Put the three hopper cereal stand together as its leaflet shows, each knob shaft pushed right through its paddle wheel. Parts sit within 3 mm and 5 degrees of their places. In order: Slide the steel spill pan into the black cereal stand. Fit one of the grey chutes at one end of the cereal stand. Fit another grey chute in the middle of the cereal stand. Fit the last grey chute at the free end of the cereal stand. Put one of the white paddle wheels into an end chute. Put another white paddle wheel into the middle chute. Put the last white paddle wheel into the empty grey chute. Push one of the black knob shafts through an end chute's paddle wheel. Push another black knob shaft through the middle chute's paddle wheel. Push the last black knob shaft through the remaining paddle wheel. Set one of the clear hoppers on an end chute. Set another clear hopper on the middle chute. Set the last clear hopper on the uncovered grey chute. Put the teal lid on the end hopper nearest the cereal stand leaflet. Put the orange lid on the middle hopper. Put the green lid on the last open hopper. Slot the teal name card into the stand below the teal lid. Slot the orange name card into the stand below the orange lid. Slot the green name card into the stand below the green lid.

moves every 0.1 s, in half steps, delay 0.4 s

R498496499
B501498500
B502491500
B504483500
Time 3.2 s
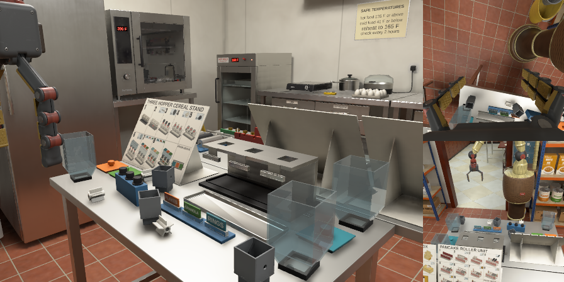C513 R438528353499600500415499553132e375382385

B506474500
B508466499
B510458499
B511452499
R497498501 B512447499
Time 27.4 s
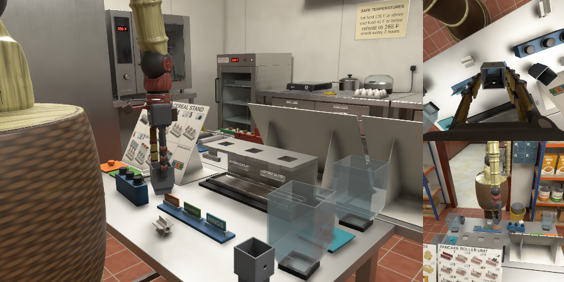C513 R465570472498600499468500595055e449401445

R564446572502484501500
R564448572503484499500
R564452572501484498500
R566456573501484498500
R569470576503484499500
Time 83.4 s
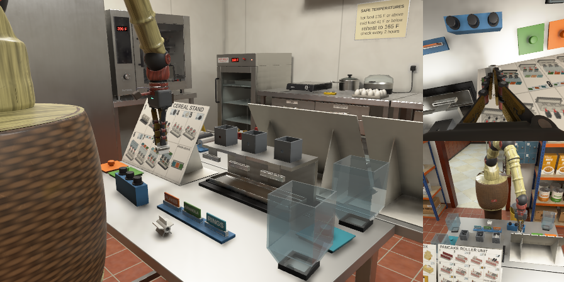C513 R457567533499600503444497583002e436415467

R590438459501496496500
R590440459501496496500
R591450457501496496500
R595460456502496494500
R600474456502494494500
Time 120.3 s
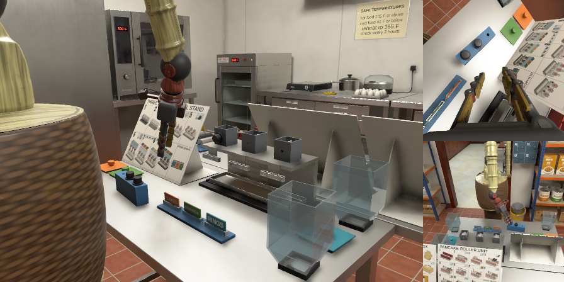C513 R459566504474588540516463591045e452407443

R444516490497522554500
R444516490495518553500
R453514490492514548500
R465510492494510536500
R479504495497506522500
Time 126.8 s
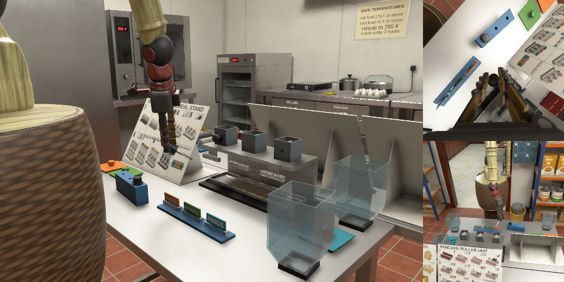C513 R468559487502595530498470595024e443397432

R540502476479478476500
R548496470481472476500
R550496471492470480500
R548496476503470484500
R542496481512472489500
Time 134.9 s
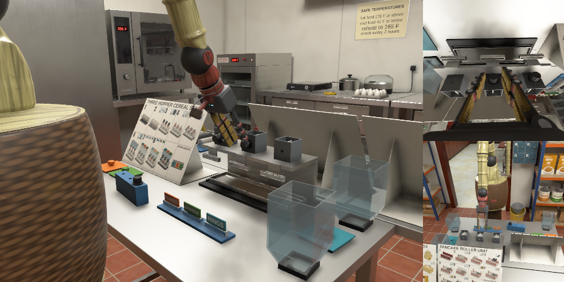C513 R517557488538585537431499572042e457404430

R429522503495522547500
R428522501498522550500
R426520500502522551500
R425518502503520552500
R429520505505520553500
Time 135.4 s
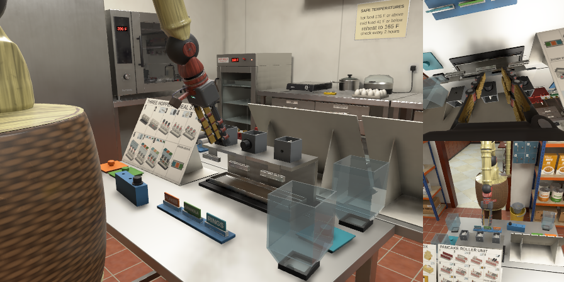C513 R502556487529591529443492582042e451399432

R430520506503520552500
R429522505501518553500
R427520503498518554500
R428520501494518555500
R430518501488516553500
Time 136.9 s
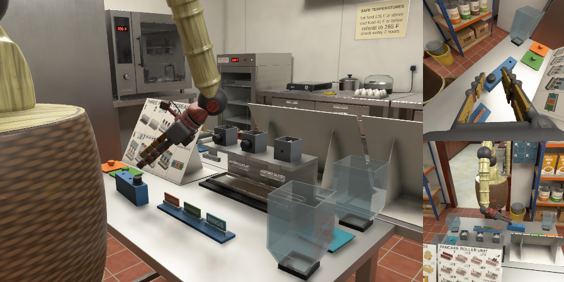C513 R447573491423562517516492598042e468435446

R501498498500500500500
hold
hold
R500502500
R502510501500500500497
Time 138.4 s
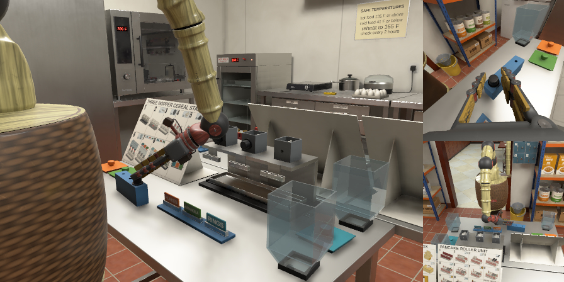C513 R443583492417554512515501599039e471450451

hold
hold
hold
R501496498
hold
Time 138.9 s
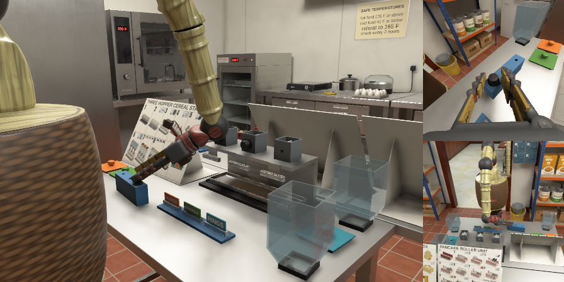C513 R443584492417554513515500599039e471451451

hold
hold
hold
hold
hold
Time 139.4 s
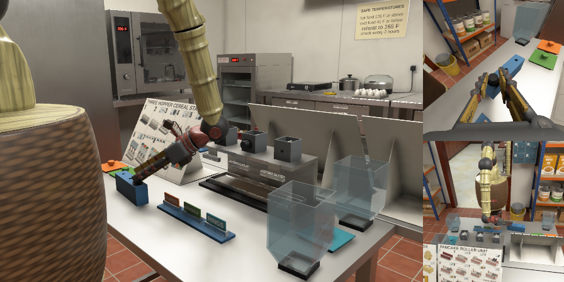C513 R444584492417554513515500599027e472451451

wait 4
R499486497
R499472497
R499454497
R499440497
R499432497
R499432497
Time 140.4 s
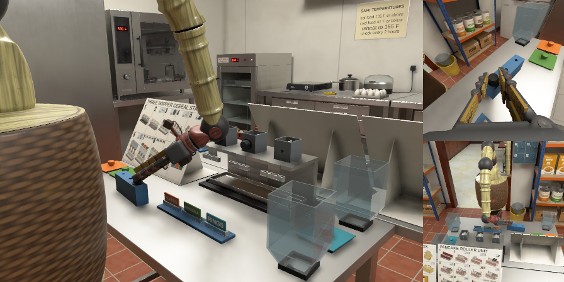C513 R444583492416553513515499599024e471450451

R504436495501500498500
R511442491502498494500e487452481
R529456482510496482500e483450469
R547472474517494470500
R565486465519492458500
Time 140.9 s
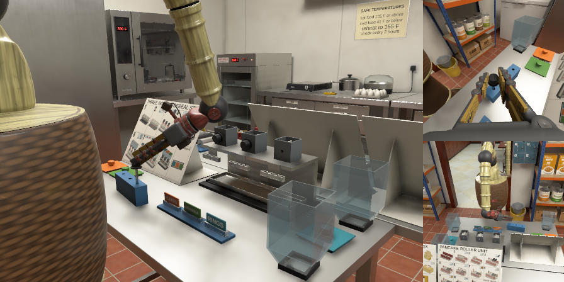C513 R443569492417554513515499599024e469437448

R573494459517490451500
R578496457514486448500
R580496457510482446500
R581496456505480447500
R581496456502478446500
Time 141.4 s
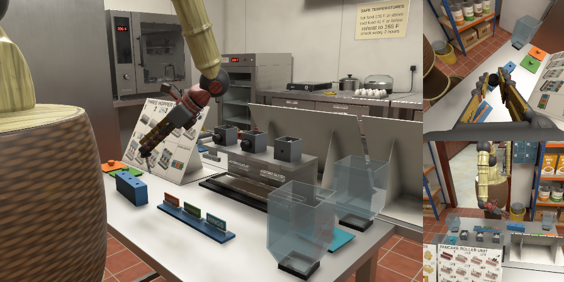C513 R453560487429568517511487598024e464422438

R581496454495476447500
R583494454488474447500
R585494455490474448500
R583494454494474449500
R583494454498474449500
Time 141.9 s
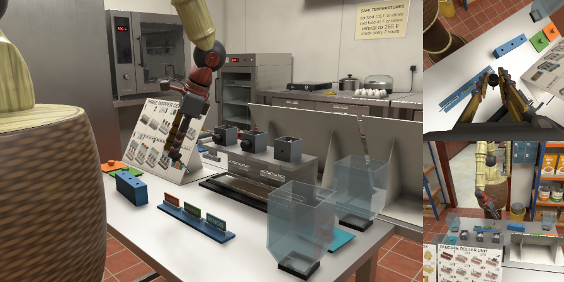C513 R473560476464592516487478597024e456407427

R583494454505474449500
R582492456512472453500
R582492456517470457500
R585492455521470463500
R584494459525470469500
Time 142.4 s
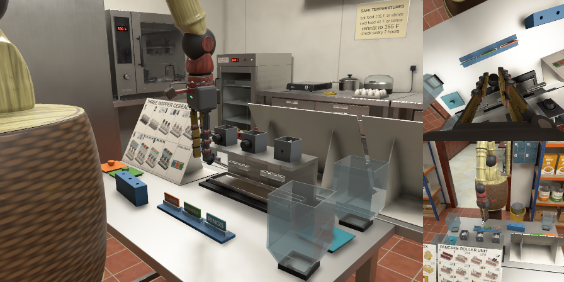C513 R495560464505600508459495591024e451401422

R575498477522476478500
R561504495514484484500
R539504509
R519502513
R508498509501500498500
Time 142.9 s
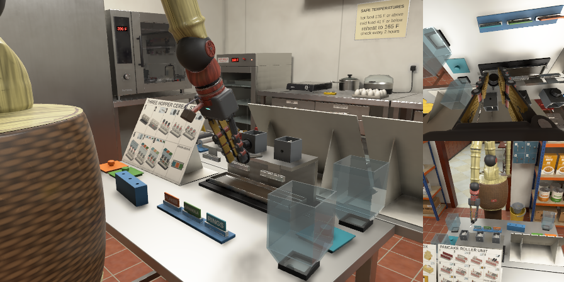C513 R517558453535589529436500577024e457401411

hold
hold
hold
hold
R499498504
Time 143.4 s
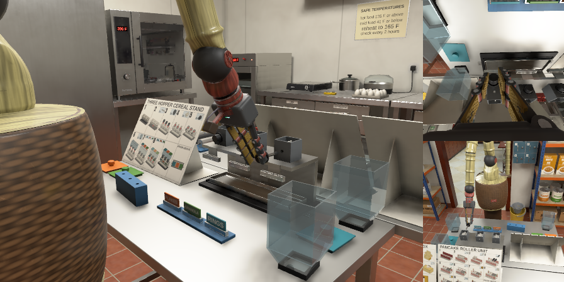C513 R527560454538584537430500572024e464405410

R500498506500498500500
R504498508
R506498506500496500500
R506496508
R504498508500498500500
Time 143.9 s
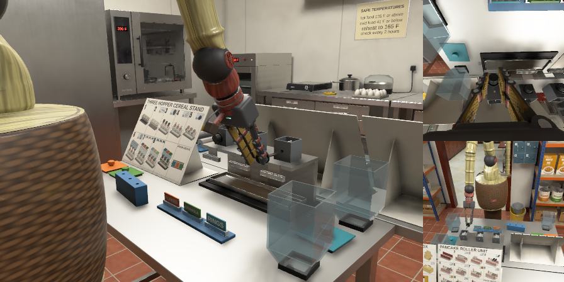C513 R527560454538584538430499572024e464405410

R504498508
R504496506
R506494506
R506496508
R506496508
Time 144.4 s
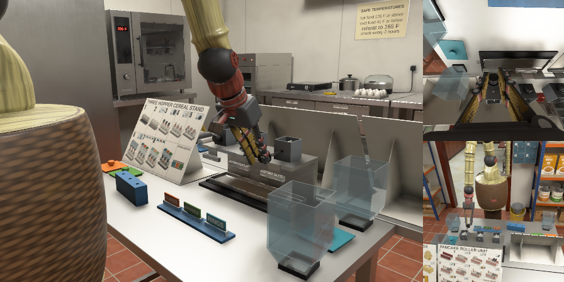C513 R529561456537585538429499570024e466405411

R504496506
R506496506
R506496508
R506496508
R506496506
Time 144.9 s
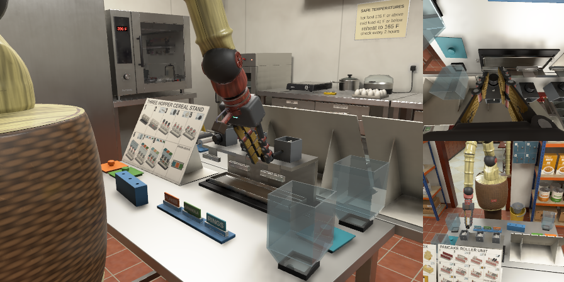C513 R531561458537585538429499570024e468406413

R504496506
R504496506
R504496506
R506496508
R506496508
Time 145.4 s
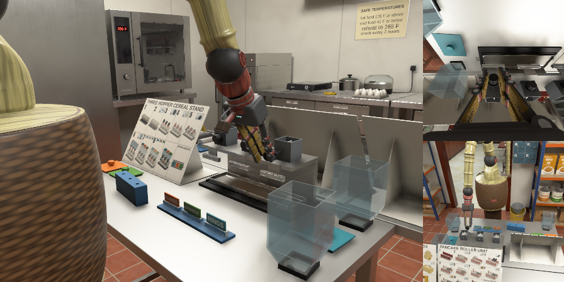C513 R533561460537585538429499570024e469407414

R506496506
R506496506
R506496506
R506496508
R506496508
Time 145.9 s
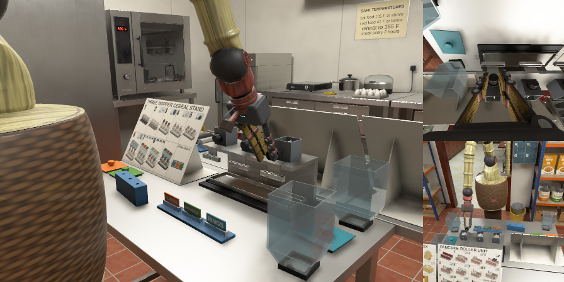C513 R535561462537585538429499570024e470407415

R506496506
R504496506
R504496506
R504496506
R504496506
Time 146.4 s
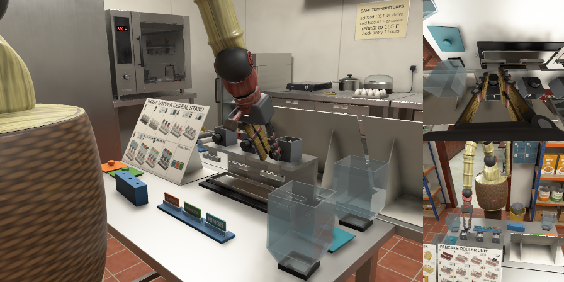C513 R538561464537585539429499570024e471408416

R506496508
R506496508
R506496508
R504496506
R502496505
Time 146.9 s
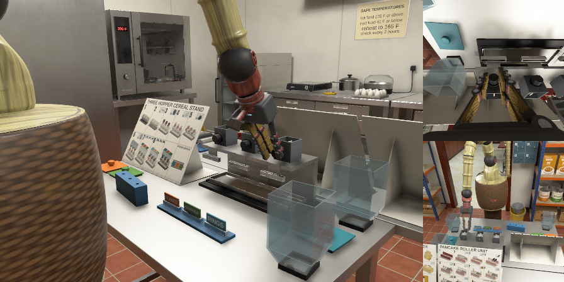C513 R540561466537585538429499570024e472408417

R501496503
hold
hold
hold
hold
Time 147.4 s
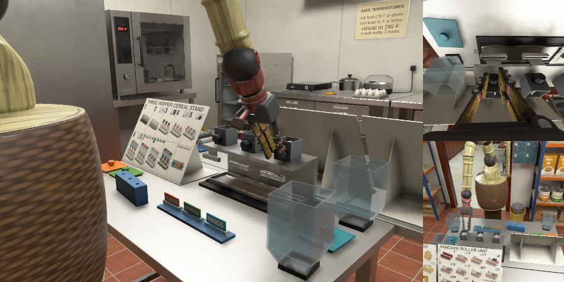C513 R542561468537585539429499570024e474409418

R497496501
hold
hold
R497496501500498500518
hold
hold
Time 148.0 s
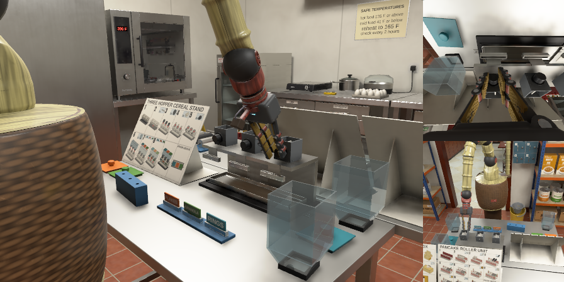C513 R542561468537585538429499570024e474409418

hold
hold
hold
hold
hold
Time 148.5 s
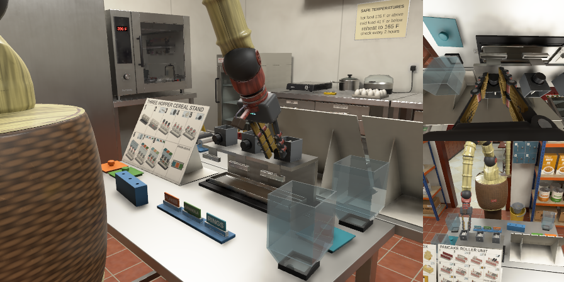C513 R542561468536585539428499570030e474409419

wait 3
R496498499
hold
R496496499
hold
hold
R491492495
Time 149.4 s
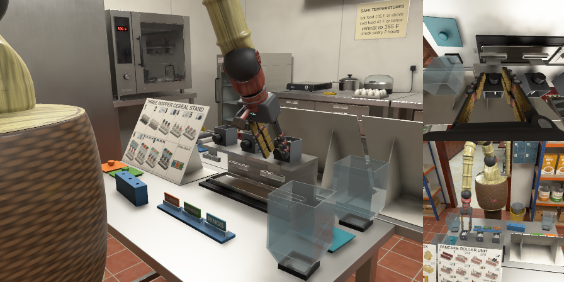C513 R542561469536585539428499570042e474409419

R483486488
R474474478
R470468471500502500540
R477466463499512502540
R486474453496522507540
R498486442494536513540
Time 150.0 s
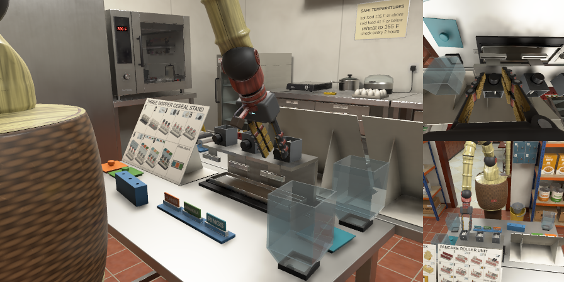C513 R541560468537585539428499569042e473407418

R509498436490546516540
R510506427490554518540
R509504425490556516540
R509502425491556514540
R506502426491556514540e484528486
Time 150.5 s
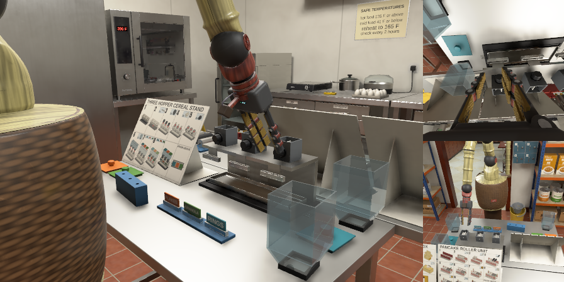C513 R537553457538587531439498580044e467400413

R508502427495556515540e511516491
R512506428499556516535
R512506428504554520500
R509506429507552523500
R507502430509552524500
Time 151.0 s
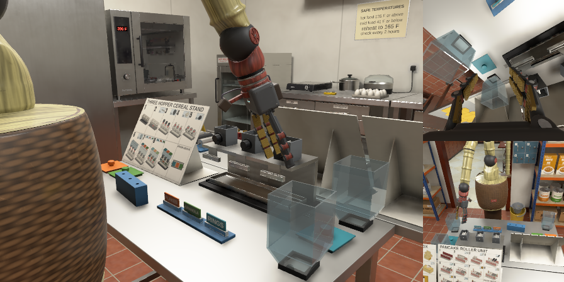C513 R539555438534594506484499599085e461404408

R504502432507552523500
R505502434506550521500
R504506438506548521500
R503506453503536516500
R500504468501524509500
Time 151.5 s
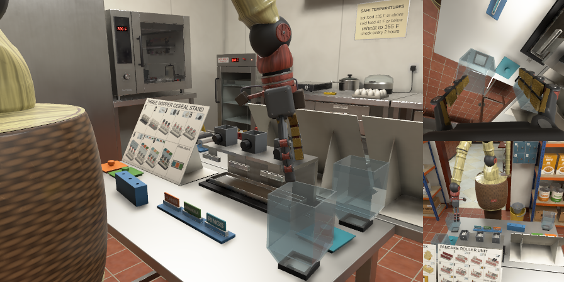C513 R542558420516599498533497594120e470405402

R500500487501512504500
R497498497
hold
hold
R496504499
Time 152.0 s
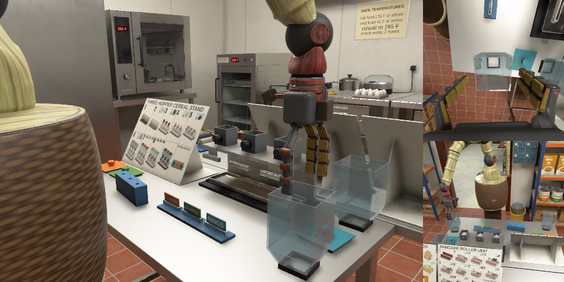C513 R544560406499600499565501576120e478409395

R498512499501498498494
R497522501
R497526501
R496524501501500498500
R496516501
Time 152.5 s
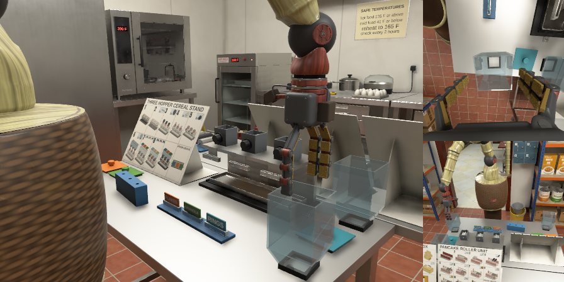C513 R544560406499600499566502575120e479409395

R498506499
hold
hold
R496496499500500500476
hold
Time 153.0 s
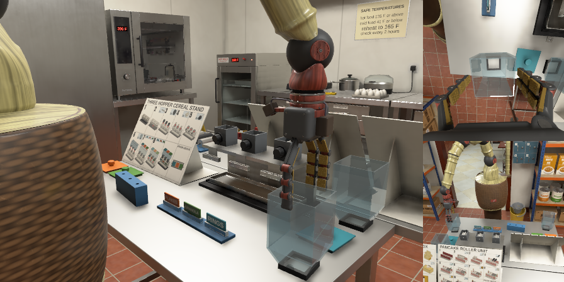C513 R544567406499600500566501576114e481413395

hold
hold
hold
hold
hold
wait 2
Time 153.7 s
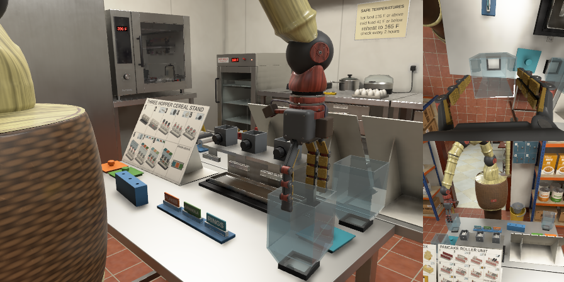C513 R544567406499600500566501576112e482414395

hold
hold
hold
R497486501
R497472503
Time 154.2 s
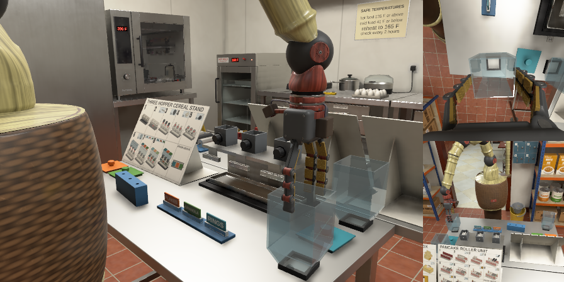C513 R544567406499600500566501576099e482414395

R495452515501494498500
R487438532501486498500
R481428557503478499500
R475426574502472501500
R474428582502470501500
R474430582502468501500
R476428583503468499500
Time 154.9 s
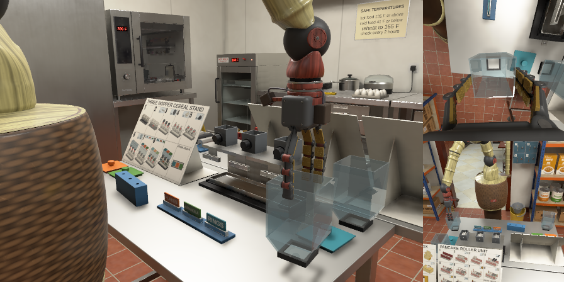C513 R543559409500600500562500579099e477408396

R474428584503466499500
R472428583503466499500
R474428584503468499500
R473430586503468499500
R472434588502466501500
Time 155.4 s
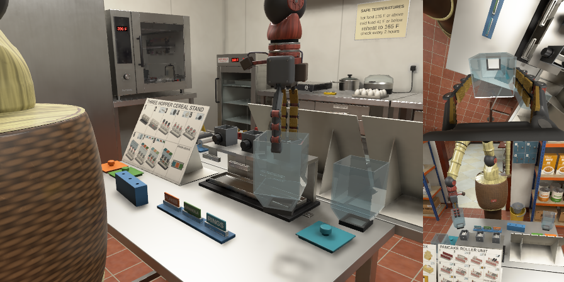C513 R537542430501600501538498592099e466397404

R472440590503466499500
R470446593504466499500
R470448595504464499500
R469450597503464499500
R468458599503464499500
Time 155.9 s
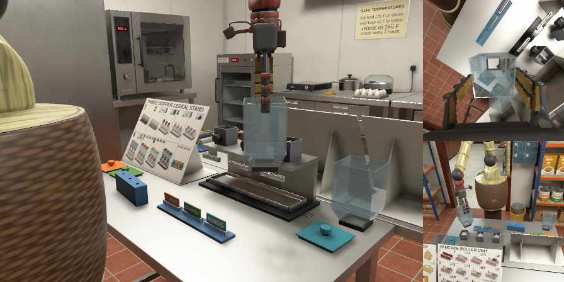C513 R530524452502600503509497600099e457390410

R468466601504464499500
R470478602504464499500
R469486604504464499500
R469492604505466498500
R467492603505466498500
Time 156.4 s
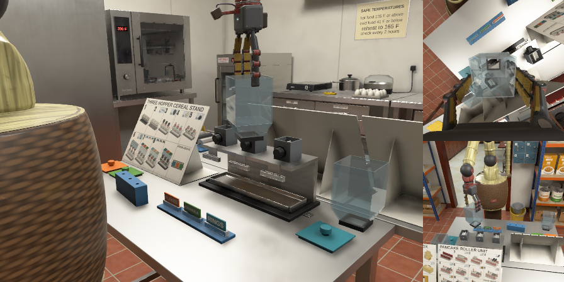C513 R523513477501600505477496597099e452388418

R466494600505466498500
R470494593504470499500
R477500568503478499500
R488502542503486499500
R495500515
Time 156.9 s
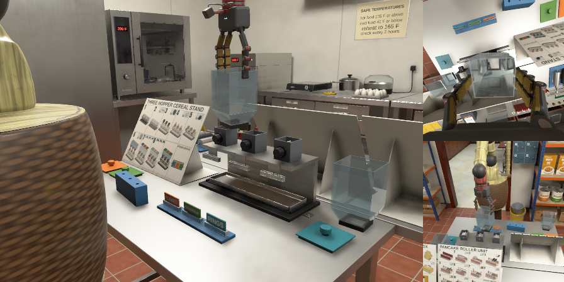C513 R515510504500600508447494585099e451392430

hold
R499494496
hold
hold
hold
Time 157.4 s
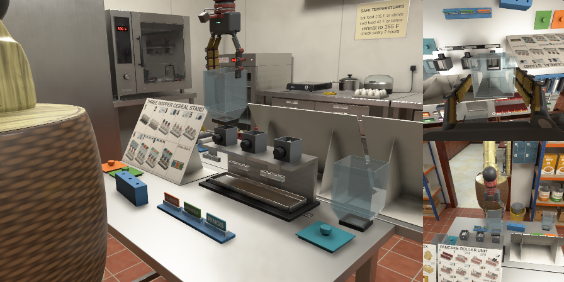C513 R510511521500600509433493574099e451396439

R501496496
R501496496
R501496496
hold
hold
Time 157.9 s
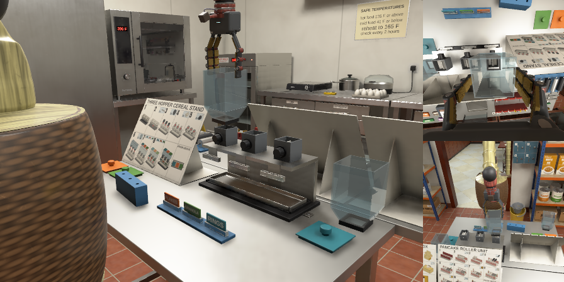C513 R510511521500600509433493574099e451396439

hold
R499500496500498500500
R499502496
R498506493
R499506496
R499508496503498499500
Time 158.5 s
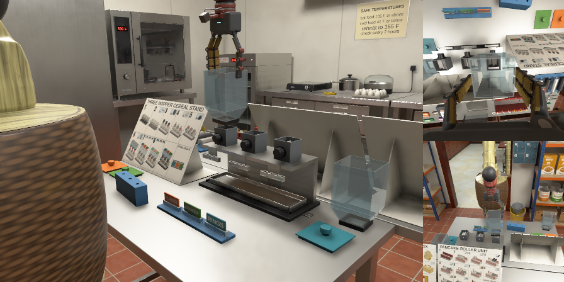C513 R511511521500600509433493574099e451397439

R499506497
R499506496500500500500
R501504498
R501502503
R500500506
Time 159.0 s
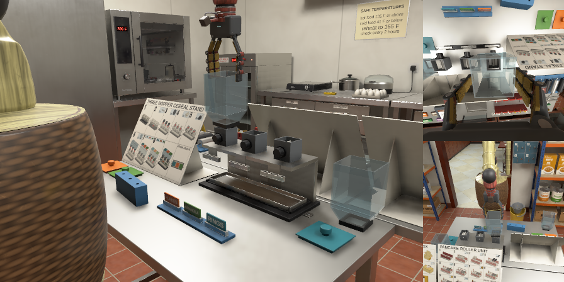C513 R511514520500599510432493573099e452397439

R499496508
R497496508498500499500
R499496508496500499500
R499498510496500501500
R501500511496500501500
